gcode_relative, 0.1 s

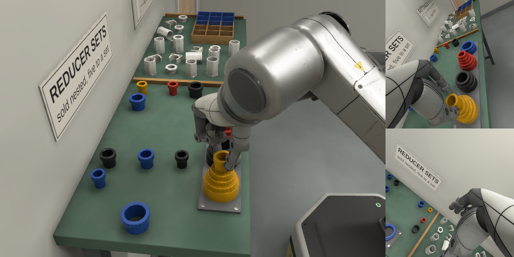R 558 -44 314, 0 0 -100, 100 0 0, 104, tips 9 -10 133, 25 112 135, 7 113 135, -11 113 131. L 591 313 87, 0 0 -100, -44 90 0, 13, tips 15 -31 134, 17 -72 135, 7 -48 68, -11 -47 60. Camera 631 741 469, 2 -79 -61, -100 -2 0

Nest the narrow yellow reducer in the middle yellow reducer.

T2 G91 G1 X0.3 Y-0.1 Z-5.7 A0.4 B-0.1 C-2.5 S0.0
